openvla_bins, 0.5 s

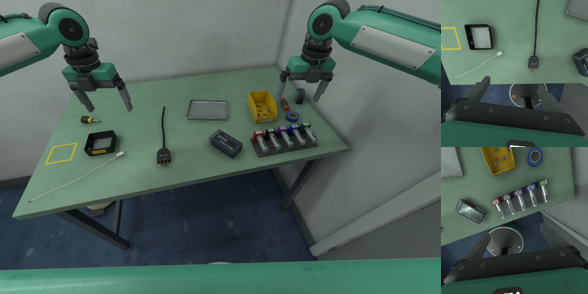R 242 -155 573, -1 63 77, 100 -3 3, 110. L -330 -120 543, 0 66 75, 100 -2 2, 104. Camera 603, 0 -64 -77

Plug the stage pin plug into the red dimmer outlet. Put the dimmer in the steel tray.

84 150 155 164 86 105 245 159 160 173 67 127 114 220
